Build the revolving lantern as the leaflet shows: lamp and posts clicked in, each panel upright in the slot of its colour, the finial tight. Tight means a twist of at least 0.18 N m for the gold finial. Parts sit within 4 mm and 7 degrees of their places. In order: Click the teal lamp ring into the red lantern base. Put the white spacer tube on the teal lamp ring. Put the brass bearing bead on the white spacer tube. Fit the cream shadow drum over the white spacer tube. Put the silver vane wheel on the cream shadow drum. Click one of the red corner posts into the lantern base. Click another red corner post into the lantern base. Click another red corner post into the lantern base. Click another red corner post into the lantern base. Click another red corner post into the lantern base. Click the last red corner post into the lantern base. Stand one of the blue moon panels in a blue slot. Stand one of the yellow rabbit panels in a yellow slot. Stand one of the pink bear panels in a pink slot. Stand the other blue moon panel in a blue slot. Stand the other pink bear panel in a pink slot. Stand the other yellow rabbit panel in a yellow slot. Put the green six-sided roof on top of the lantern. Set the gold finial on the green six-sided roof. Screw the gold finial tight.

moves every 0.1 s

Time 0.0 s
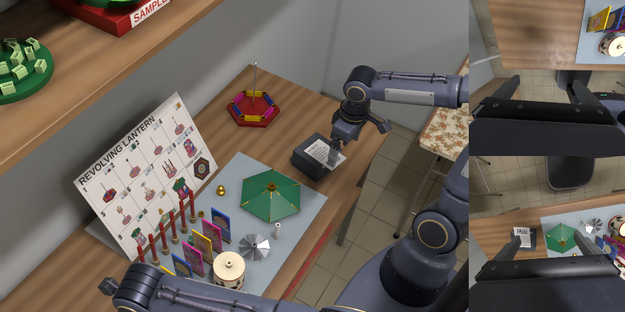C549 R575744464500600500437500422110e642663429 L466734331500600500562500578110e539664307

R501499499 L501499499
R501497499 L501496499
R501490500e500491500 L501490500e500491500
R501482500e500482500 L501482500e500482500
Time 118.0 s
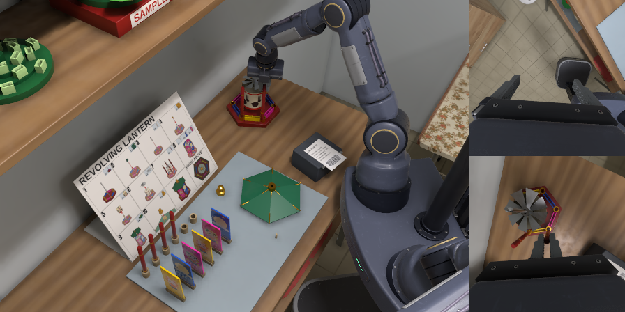C549 R529773559503598520599500485011e569663507 L549723303500600500485500599110e617652340

R501505500
hold
hold
R501500500
R501496499
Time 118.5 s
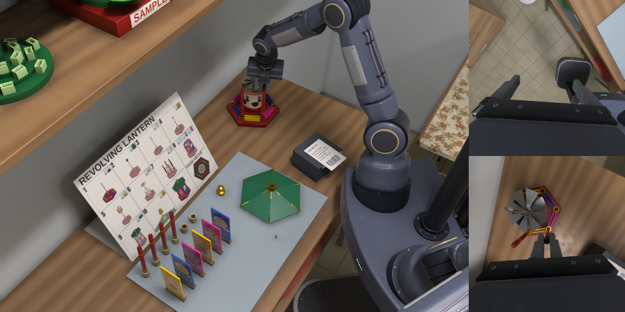C549 R529773559503598520599500485011e569663507 L549723303500600500485500599110e617652340

R501495497
R501496495
hold
R501499499
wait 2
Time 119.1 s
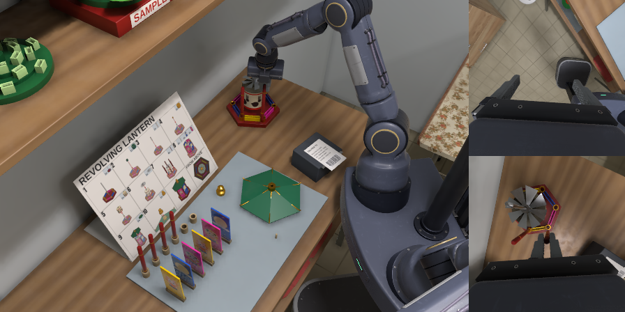C549 R529772557503598520599500485011e570662506 L549723303500600500485500599110e617652340

R501500500
R501501500
R501504500
R501507500
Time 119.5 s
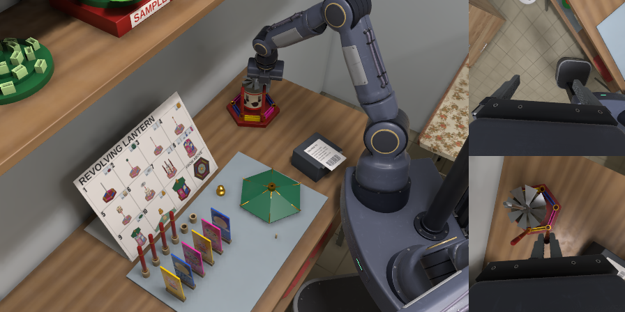C549 R529773557503598520599500485011e569663507 L549723303500600500485500599110e617652340

R501506500
hold
hold
hold
R501502500
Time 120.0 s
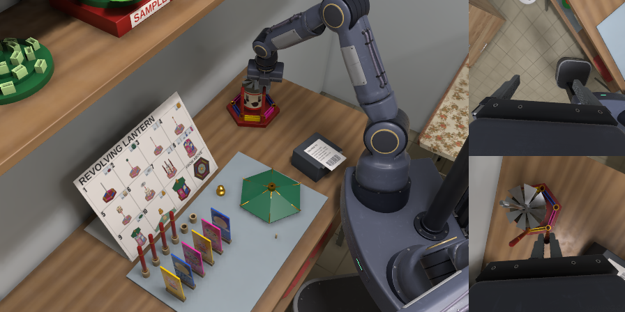C549 R529775558503598520599500485011e568663507 L549723303500600500485500599110e617652340

R501505500
R501507500
R501507500
R501507500
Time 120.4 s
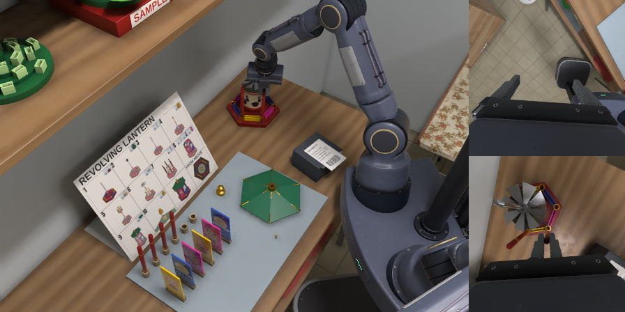C549 R529777558503598520599500485011e567664508 L549723303500600500485500599110e617652340

R501508500
hold
hold
R502503500
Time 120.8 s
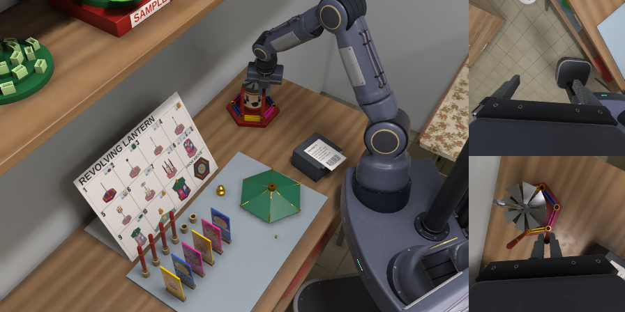C549 R528777558503598520599500485011e566665508 L549723303500600500485500599110e617652340

R502498500
R501497500
R501497500
hold
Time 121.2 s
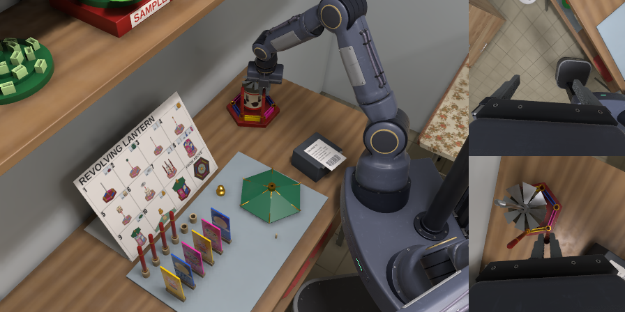C549 R529777558503598520599500485011e567664508 L549723303500600500485500599110e617652340

hold
R501498500
hold
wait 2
R501496500
